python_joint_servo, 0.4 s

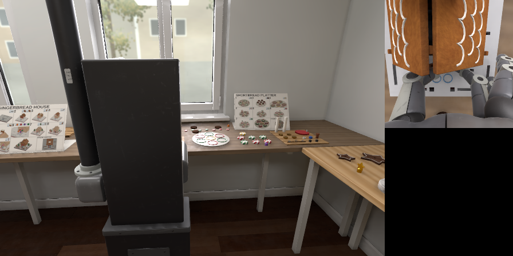R joints -33 62 -7 58 -20 49 113, 783 355 54, 36 -1 -93, -1 -100 1, 12, tips 0 -21 176, 30 111 167, 0 14 178, -30 111 167. Torso joints 765. Base. Camera -553 -104 505, 95 -4 -32, -5 -100 -1
arm.servo_j([-0.579, 1.084, -0.120, 1.019, -0.355, 0.858, 1.978])
arm.gripper.move(0.012)
arm.move_thumb(0.000, -0.021, 0.176)
arm.move_index(0.030, 0.111, 0.167)
arm.move_middle(0.000, 0.014, 0.178)
arm.move_ring(-0.030, 0.111, 0.167)
torso.move(0.765)
base.move(0.000, 0.000, 0.000)

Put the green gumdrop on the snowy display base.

arm.servo_j([-0.578, 1.090, -0.121, 1.017, -0.354, 0.849, 1.981])
arm.gripper.move(0.000)
arm.move_thumb(0.000, -0.017, 0.175)
arm.move_middle(0.000, 0.008, 0.175)
